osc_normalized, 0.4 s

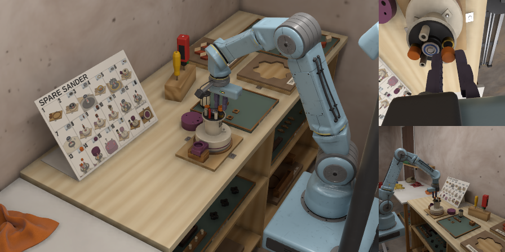R 494 -54 1004, 0 0 -100, -100 0 0, 18. Base. Camera -183 1172 1948, 44 -67 -60, -84 -54 -1

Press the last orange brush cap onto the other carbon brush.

[-0.006, 0.004, -0.039, 0.000, 0.000, 0.000, 1.00, 0.000, 0.000, 0.000]
